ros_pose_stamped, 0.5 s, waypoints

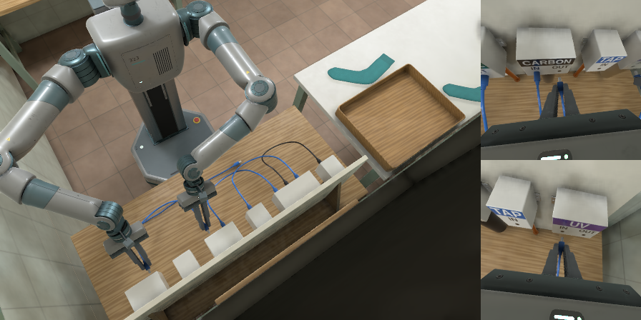R 744 -358 209, 53 0 -85, 6 -100 4, 14. L 728 -114 208, 54 -15 -83, 6 -98 21, 14. Base. Camera 987 -157 1396, -32 22 -92, 51 86 3
right_pose: {position: {x: 0.7440, y: -0.3584, z: 0.2089}, orientation: {x: 0.961, y: 0.034, z: 0.275, w: 0.010}}
right_gripper: {position: 0.0138}
left_pose: {position: {x: 0.7282, y: -0.1137, z: 0.2084}, orientation: {x: 0.954, y: 0.058, z: 0.278, w: 0.093}}
left_gripper: {position: 0.0137}
base: {forward: 0.0000, left: 0.0000, turn_left: 0.000}

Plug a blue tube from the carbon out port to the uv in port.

right_pose: {position: {x: 0.7709, y: -0.3552, z: 0.2085}, orientation: {x: 0.961, y: 0.034, z: 0.276, w: 0.010}}
right_gripper: {position: 0.0002}
left_pose: {position: {x: 0.7556, y: -0.1135, z: 0.2093}, orientation: {x: 0.954, y: 0.058, z: 0.278, w: 0.093}}
left_gripper: {position: 0.0000}
base: {forward: 0.0003, left: 0.0000, turn_left: 0.000}
